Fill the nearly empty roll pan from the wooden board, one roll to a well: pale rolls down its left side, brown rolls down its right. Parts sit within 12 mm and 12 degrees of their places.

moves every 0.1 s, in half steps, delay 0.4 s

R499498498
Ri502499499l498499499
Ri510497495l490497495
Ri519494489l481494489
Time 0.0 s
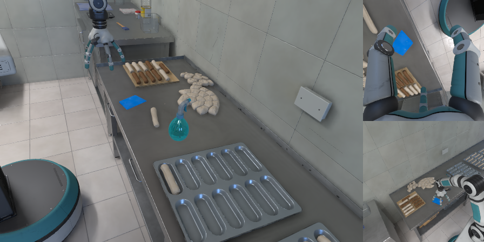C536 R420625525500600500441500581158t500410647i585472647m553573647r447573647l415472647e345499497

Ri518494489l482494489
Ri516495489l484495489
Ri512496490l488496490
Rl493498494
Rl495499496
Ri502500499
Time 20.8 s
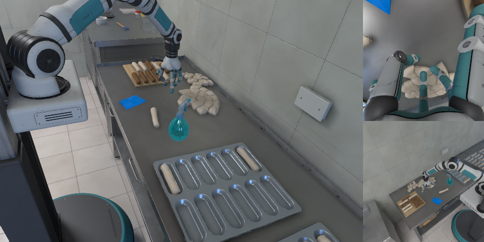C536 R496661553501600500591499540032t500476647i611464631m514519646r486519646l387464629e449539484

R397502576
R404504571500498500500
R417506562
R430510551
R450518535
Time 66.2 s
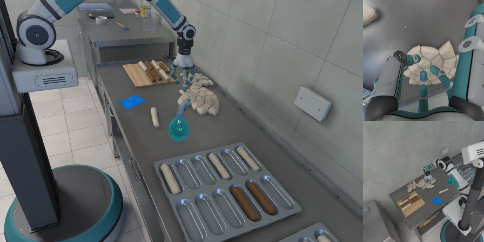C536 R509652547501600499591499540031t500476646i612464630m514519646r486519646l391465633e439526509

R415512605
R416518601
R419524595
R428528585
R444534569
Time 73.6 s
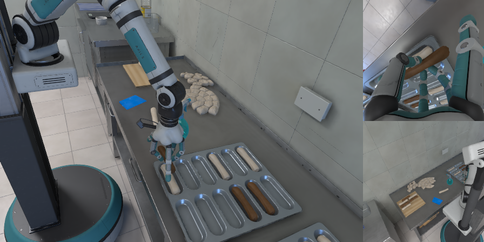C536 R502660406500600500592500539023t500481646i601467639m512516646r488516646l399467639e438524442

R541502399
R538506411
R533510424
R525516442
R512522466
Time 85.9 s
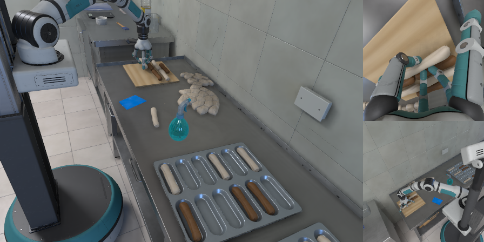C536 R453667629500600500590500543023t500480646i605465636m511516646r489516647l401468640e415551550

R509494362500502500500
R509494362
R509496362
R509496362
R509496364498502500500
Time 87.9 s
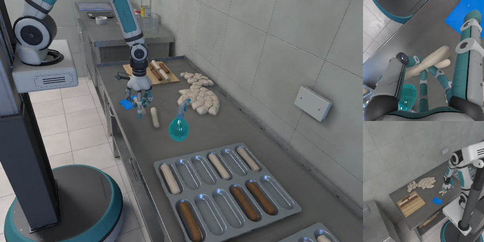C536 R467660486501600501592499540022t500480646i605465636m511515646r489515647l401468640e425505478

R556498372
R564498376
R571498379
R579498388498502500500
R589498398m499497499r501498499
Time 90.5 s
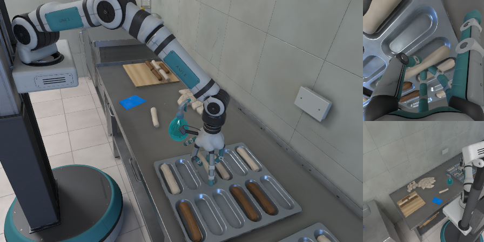C536 R536667413500600500593500538022t500480646i605465636m511515647r488515647l401468640e456549444

R500538502
R500540502
R500524500
hold
hold
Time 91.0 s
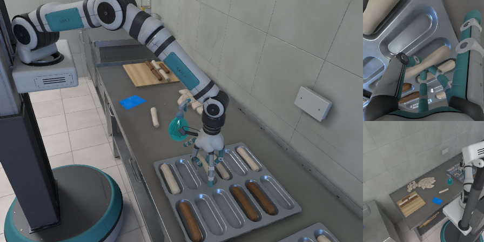C536 R536670413500600500593500538022t500480646i605465636m511515647r488515647l401468640e456550444

R498498501
hold
hold
R498496500
hold
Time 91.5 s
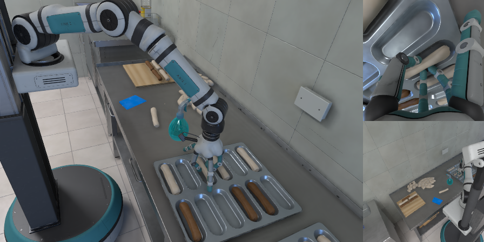C536 R536675413500600500593500538022t500480646i605465636m511515647r488515647l401468640e457555444

R498496500m498498499r500497499
R498496500
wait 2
Rt500502499m500498499r500499499
Rt500501500m501500500r501500500
Rt500499500r500501500
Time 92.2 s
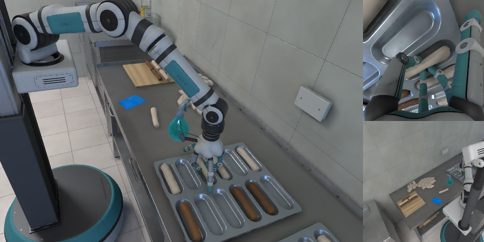C536 R536675413500600500593500538022t500480646i605465636m510516647r488515647l401468640e457555444

Rm501501500r499501500
Rt500499500
Rt500498500i502500499m502503500r498502500l497499498
Ri504499496m502502500r499502500l492497494
Rt500499500i505499496l490497493
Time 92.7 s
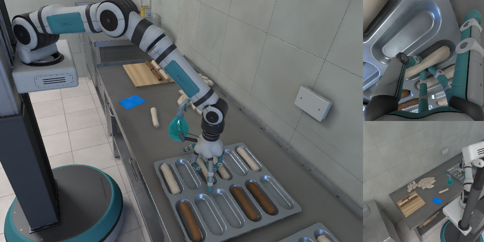C536 R536675413500600500593500538024t500479647i605465636m511516647r488516647l401468640e457555444

Ri504499497l492497494
Rl495498496
Ri503499497
Rm501502500
hold
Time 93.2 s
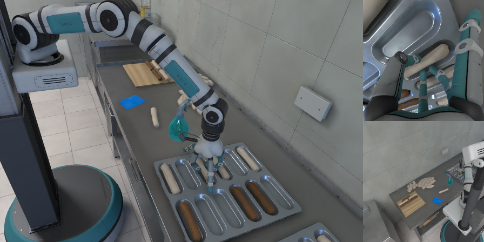C536 R536675413500600500593500538028t500478647i606465635m513518647r487517647l395466636e457555444

hold
hold
R498498501
hold
Rm501502501
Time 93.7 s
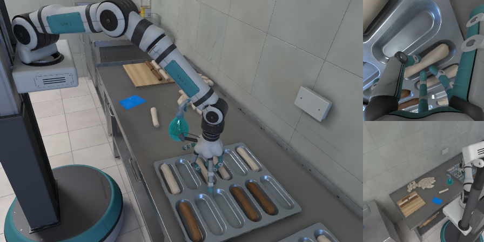C536 R536675413500600500593500538028t500478647i611464631m513518646r486518647l390464632e457555444

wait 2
R499480504t500499500m502504501r499502500
R501460506
R513446522m501501500l499500499
R529446542t500499500i501499499m500499500l498500498
R551454568l498499498
R567468589l498499498
R576482601i501500499
R579488608l499500499
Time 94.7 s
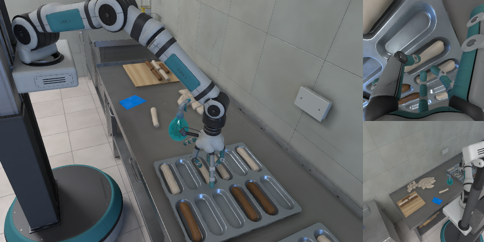C536 R537669415500600500593500538033t500477647i611464631m515521647r486519647l390464632e456551445

R566494615500498498500
R548496623
R517496630
R492496634
R471496633
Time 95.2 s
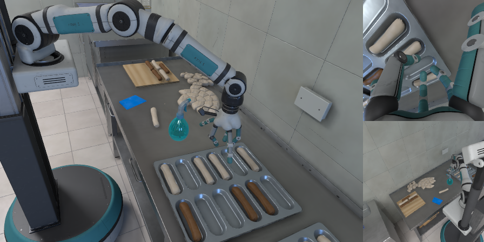C536 R555661438500600500593500538032t500476647i612463629m514520647r485519647l388463629e463560457

R458498630
R449498625
R443498624
R439498621502498500500
R437498621
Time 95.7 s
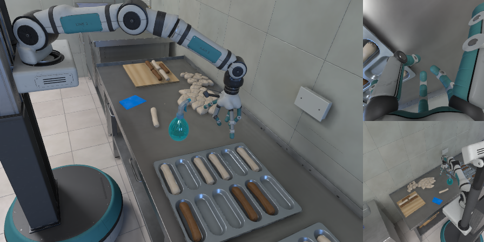C536 R558661476501600499592500539032t500476647i613463629m514520647r485519647l388464629e463556477

R435498620
R434498620
R432498617
R430498617
R431498615500498500500
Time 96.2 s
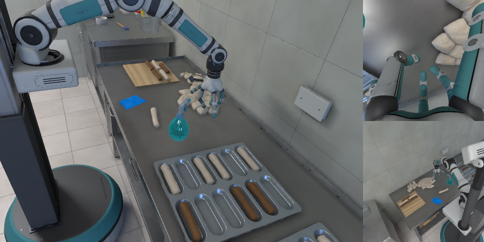C536 R545661506501600500592499539032t500476647i613463629m514520647r485519647l388464629e458545489

R429500614
R429498614
R427498614
R427498612
R425500611
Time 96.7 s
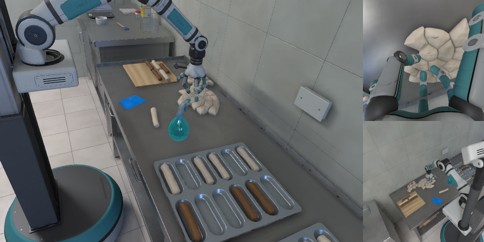C536 R525661541501600499592499540032t500476647i613463629m514520647r485519647l388464629e448538508

R425500611
R425500611501498502500
R427498612
R427498612
R425500611
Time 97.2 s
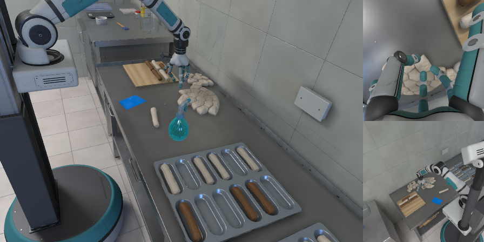C536 R507661569501600499592499540032t500476647i613463629m514520647r485519647l388464629e441537520

R425500611
R425500611
R427500612
R431502605502498500500
R435506595
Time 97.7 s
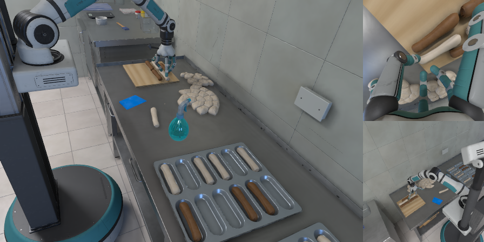C536 R488662599500600499591500541032t500476647i613463629m514520647r485519647l388464629e431543535

R446510579
R458514562
R474520537
R488524516
R495516503
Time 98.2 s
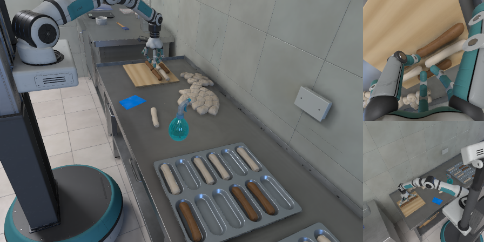C536 R467663631500600499591500541032t500476647i613463629m514520647r485519647l388464629e420562550

hold
hold
hold
hold
hold
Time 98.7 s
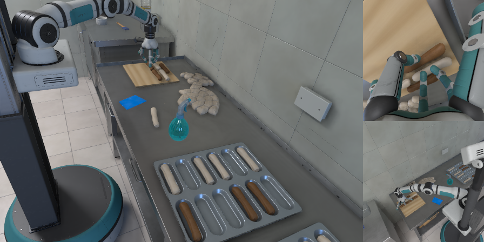C536 R463669638500600500591500541032t500476647i613463629m514520647r485519647l388464629e419571553

R499498496
R500498492
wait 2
R499496498
hold
R499502498
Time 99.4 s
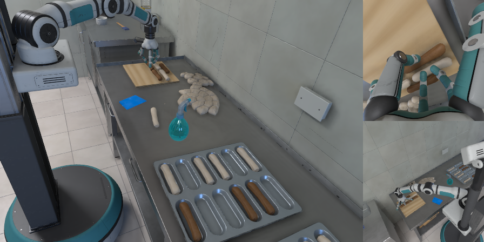C536 R463669638500600500591500541032t500476647i613463629m514520647r485519647l388464629e419570553

R499514498500502498500
R499522498
R499522498500502500500
R499518496
R501508496
hold
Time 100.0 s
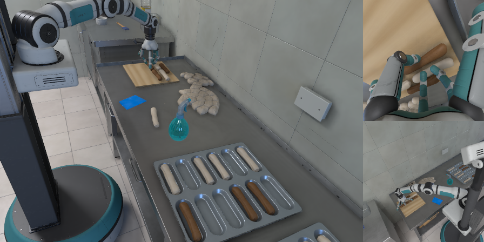C536 R463671638501600500591499541032t500476647i613463629m514520647r485519647l388464629e419572553

hold
hold
Rr501500500
Rt500503500m498498500r502498500
Rt500505500m497496500r503496500
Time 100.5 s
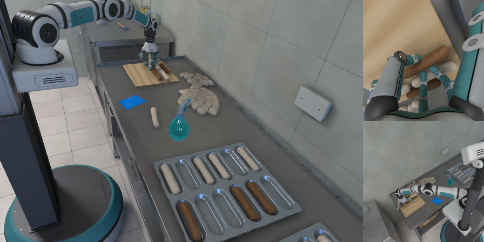C536 R463674638501600500592500540032t500476647i613463629m514519647r486519647l388464629e419574553

Rt500505500m497496500r503496500
Rt500505500m497495500r503496500
Rt500502499m498498499r501499499
Rt500504497i496501504m497497497r502497497l502501502
Rt500504497i494502505l504501504
Rt500506498i494502505m497495498r503496499l505501504
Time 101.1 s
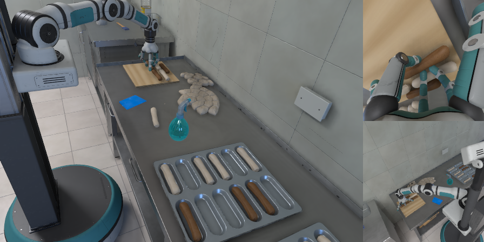C536 R463674638500600500592500540025t500480647i613463629m512517648r488517647l388464629e419574553

Ri495502505r502497500l506502505
Ri494502505m498495499l506502505
Ri494502505r502497499l505502504
R499490498i497501502l505502504
R499474498r501497498l505502504
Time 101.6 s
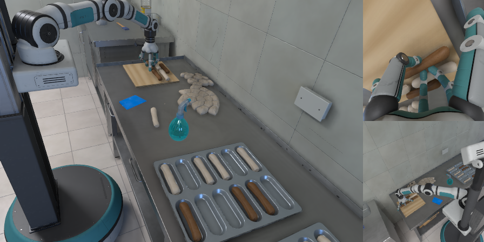C536 R463674638500600500592500540022t500481647i607465634m511516647r489516647l392465633e419574553

R503456488
R513444470i498501501
R530444446
R547456419
R560468399
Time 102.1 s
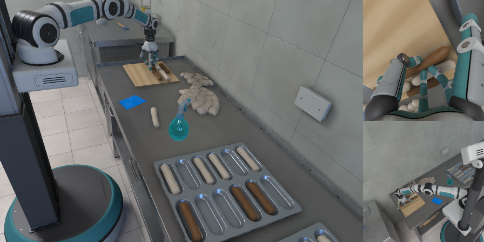C536 R463670637500600500592500540021t500481647i602467638m511515647r489515646l399467639e419570553

R566478389
R567484385
R568490383
R568490383
R568492383
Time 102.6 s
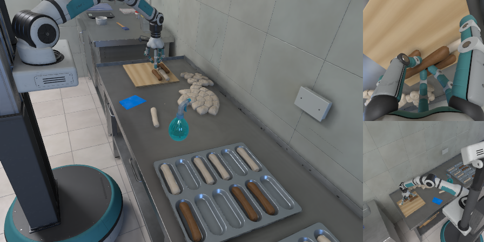C536 R474660619500600500592500540021t500481647i600468639m511515647r489515646l400468640e423551545

R570494383
R570496383
R570496383
R568494383
R568496383
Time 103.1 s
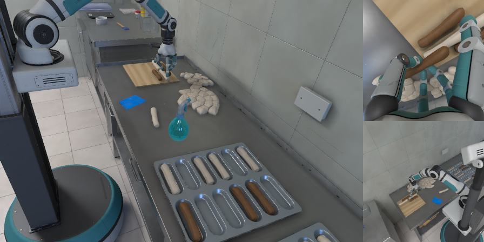C536 R495658585500600500592500540021t500481647i600468639m511515647r489515646l400468640e434536528

R568498383500502500500
R568496383t500506497i499500501m499496498r500497499l500500499
R568496383
R566496382
R566498382
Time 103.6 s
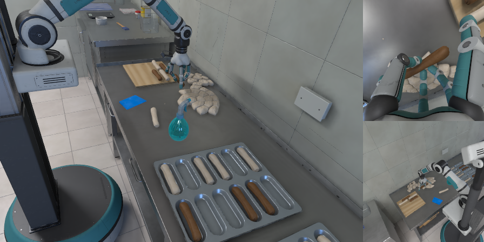C536 R512658557500600500592500540021t500481647i600468639m511515647r489515646l400468640e441534516

R564498382
R563498379
R563496379499502498500
R561498379
R560498381
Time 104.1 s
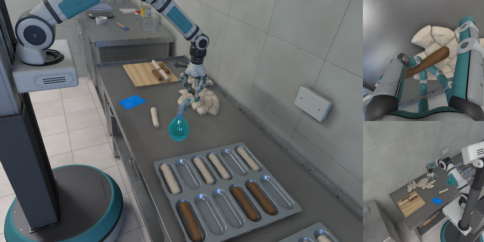C536 R530658526500600500592500539021t500481647i599468640m511515647r489515646l401468639e450535501

R556498380
R555496378
R551496375
R546498373r501498500l501500501
R537498373
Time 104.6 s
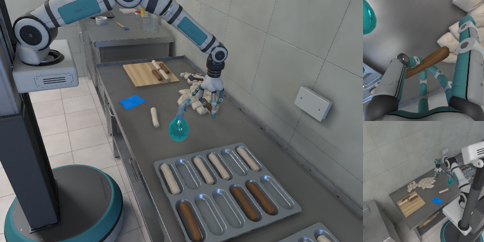C536 R547658494500600500592500539021t500482647i599468640m511515647r489515646l400468639e458543485

R528498371
R514498368
R498498368
R481496370
R466496372
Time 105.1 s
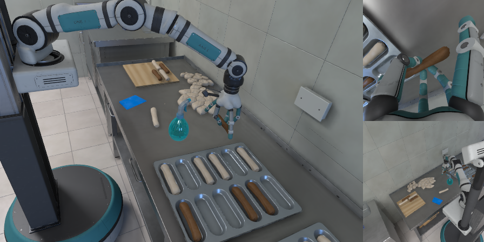C536 R559658461500600500592500539021t500482647i599468640m511515647r489515647l401468640e463557469

R457496374498502500500
R451498379
R454498386
R459496397
R465496415
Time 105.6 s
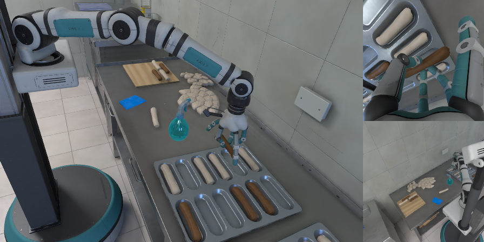C536 R556657425501600500592499539021t500482647i599468640m511515647r489515647l401468640e462563453

R471496433
R479496452
R485498468
hold
Rt500505498r501497498
